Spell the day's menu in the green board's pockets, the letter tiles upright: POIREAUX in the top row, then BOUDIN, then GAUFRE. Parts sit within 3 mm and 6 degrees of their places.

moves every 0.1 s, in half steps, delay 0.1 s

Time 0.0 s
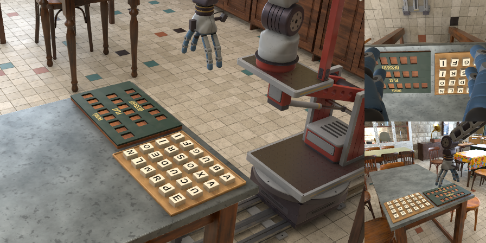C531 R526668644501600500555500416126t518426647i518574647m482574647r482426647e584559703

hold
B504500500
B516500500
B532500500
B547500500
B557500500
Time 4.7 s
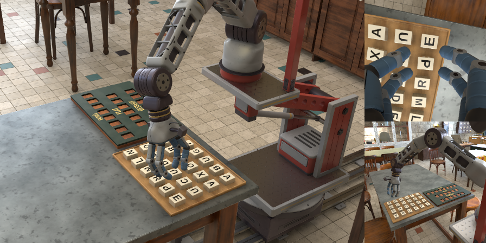C531 R505708538523595477429500430042t518471647i518529647m482529647r482471647e528600624

R499524497497512498500
hold
hold
hold
hold
R501510503
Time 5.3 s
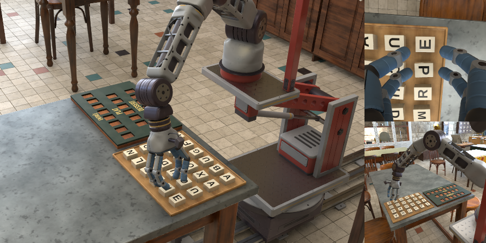C531 R505714536522594473422500437042t518471647i518529647m482529647r482471647e527602623

R500522507
R499530509
R499528506
R500528504500498500500
R501526503
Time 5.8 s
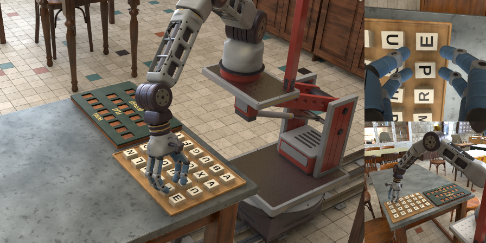C531 R505719538522594473422500437042t518471647i518529647m482529647r482471647e526604622

R500518500
hold
R500500500
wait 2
Rt500504500i500497500m500497500r500503500
Rt500503499i500496499m500496499r500504499
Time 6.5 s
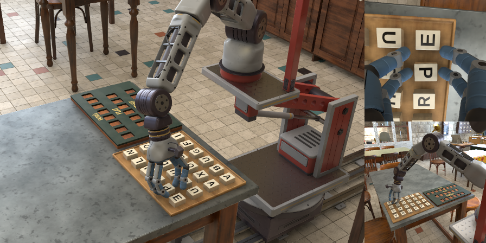C531 R505722538522594474423500437042t518471647i518529647m482529647r482471647e526606621

Rt500507498i500490498m500490498r500510498
Rt500501500i500498500m500498500r500502500
Rt500503500i500497500m500496500r500504500
Rt500498501i500503501m500500501r500500501
R500488500m500499500
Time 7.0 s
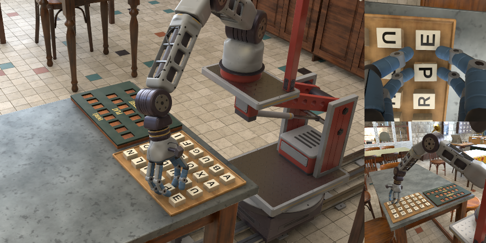C531 R505722538522594474423500437031t518476646i518523646m482526646r482474646e526606621

R500468500r500501500
R493452515499502502500
R481446540
R467456567501504503500
R456474585501504503500m500498500r500502499
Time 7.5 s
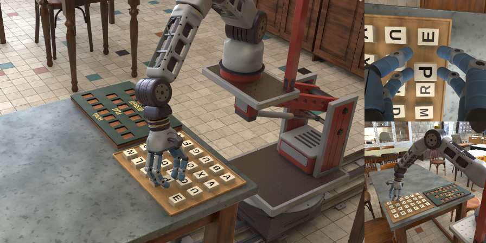C531 R503714541521594473422499437034t518475647i518525646m482526647r482474647e527599625

R451492597501504503500
R448498602501504503500r500502499
R448500602
R448500602501504503500r500502500
R448500602502504504500r500503500
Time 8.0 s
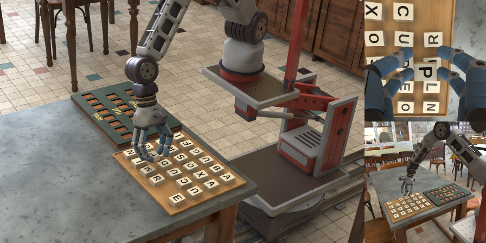C531 R491711565518594472420497440034t518475647i518525646m482526647r482474646e522588639

R451500601501504505500m500497499
R451502601
R449502600501502503500
R451504597501504503500
R455510590502504504500
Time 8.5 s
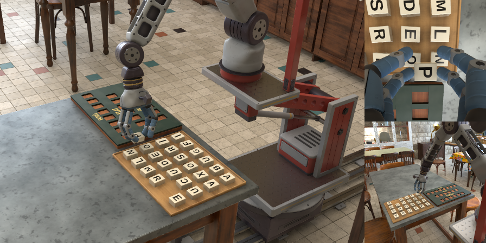C531 R478711590514595472419495442034t518475647i518525646m482526647r482474647e516582652

R464518572m500497499r500503499
R476528544501502503500
R489524522
R498514508502502501500
hold
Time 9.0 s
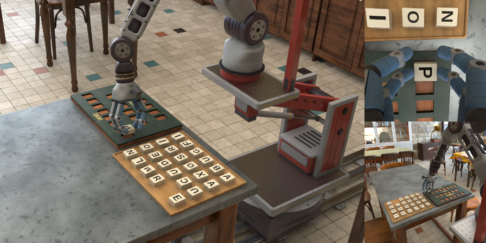C531 R470716605512595472417494444034t518475647i518525646m482526647r482474647e511582659

hold
Rr500504499
R499500497
R499506497
R500512496
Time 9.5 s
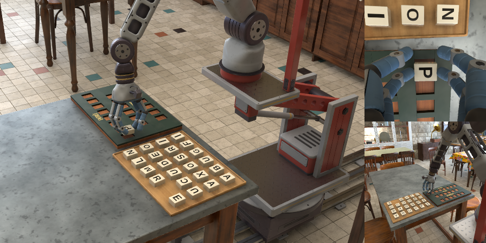C531 R470716606511595472417494444034t518475647i518525646m482526647r482475647e511582659

R502514497
R504512498499500497500m500496499
R500512500496498491500
R493510503494498483500
R493508503495500485500
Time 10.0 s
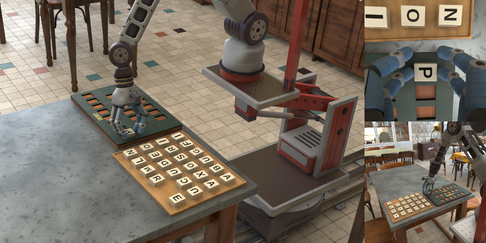C531 R470719605515594471417496444034t518475647i518525646m482526646r482475647e509584658

hold
hold
R500500500
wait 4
R502500501
Rm500496500
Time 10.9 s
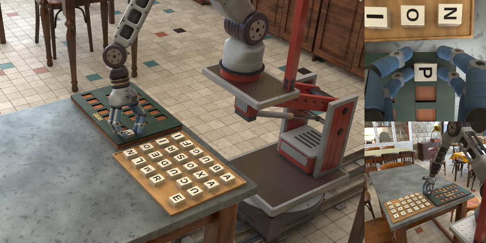C531 R470720605520593470417500444034t518475647i518525646m482525646r482475646e505587658

hold
hold
Rr500504500
Rt500496500i500504500m500499499r500501500
Rm500500499r500499500
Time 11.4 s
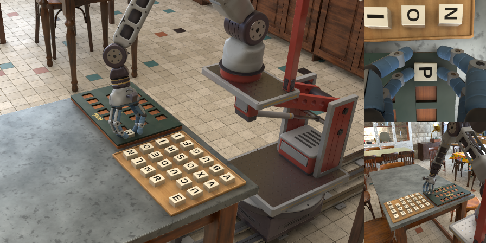C531 R470720605520593470417500444034t518475647i518525646m482526647r482475647e506587658

R500502500m500501499
Rr500498499
Rm500501499r500498500
R500500500m500501500r500497500
R500490500m500502500
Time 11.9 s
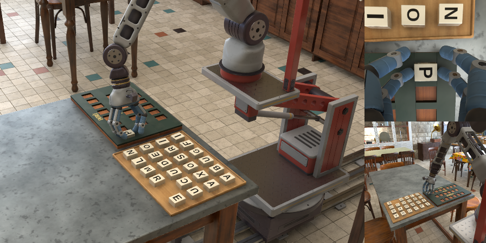C531 R470720605520593470417500444042t518471647i518529646m482527646r482473646e505587658

R501474498
R511464490
R528464473500502500500
R542472457502502501500
R549484450502504501500
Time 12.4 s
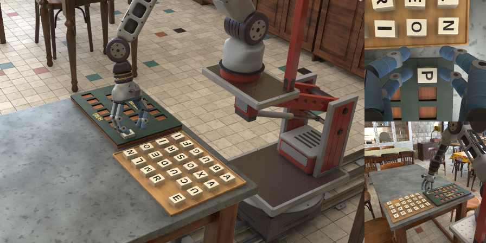C531 R474713602520593470417500445042t518471647i518529646m482529646r482471646e509583659

R551498449
R551510449502504501500
R545520457
R529528471
R514524485500502500500
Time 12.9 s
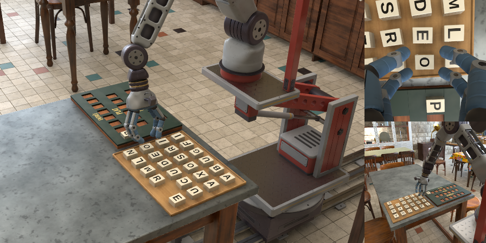C531 R486715590518594471415500447042t518471647i518529646m482529646r482471646e517582652

R504514493
hold
hold
hold
R500508500500498500500
R500516500
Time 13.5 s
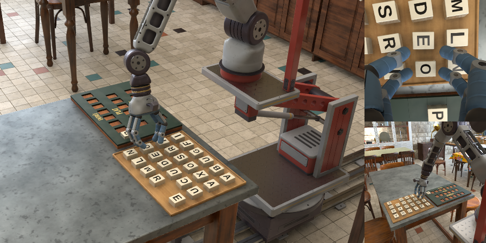C531 R487717589518594471415500448042t518471647i518529646m482529646r482471646e517584649

R501526498
R501524498
R500518500
hold
hold
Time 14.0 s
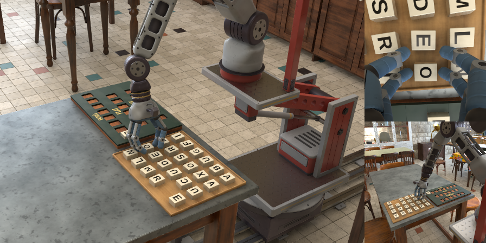C531 R487722589518594471415500447042t518471647i518529646m482529646r482471646e515587647

hold
Rt500503500i500497500m500498500r500503500
Rt500502500r500502500
Rt500506499i500492499m500492499r500508499
Rt500510497i500486496m500485496r500514496
Rt500500501i500500501m500501500r500499500
Rt500497501i500504501m500500501r500500501
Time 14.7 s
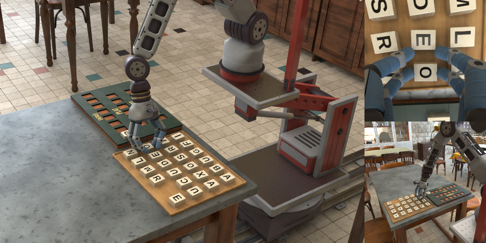C531 R487722589518594471415500447023t518479645i518518644m482525646r482475646e515587647

Ri500507502r500500501
hold
R500488500
R500468500
R491452511m500498500r500502500
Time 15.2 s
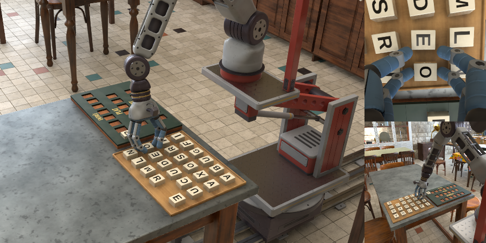C531 R487721589518594471415499447034t518475646i518525646m482526647r482474647e515586647

R475452530501498503500
R460462548
R452478557501498505500
R446492563m500498499r500502499
R444498562501500505500
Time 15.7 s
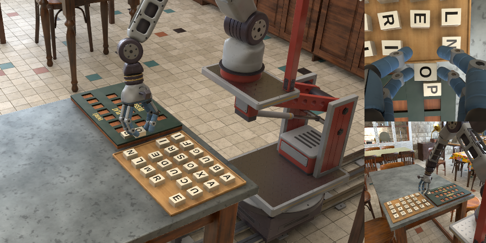C531 R478712599515595471416497446034t518475646i518525646m482526647r482474647e516580656

R443504564501498505500m500497499
R446510563501498505500r500503499
R454518554
R469526535501500503500
R485524517501500503500
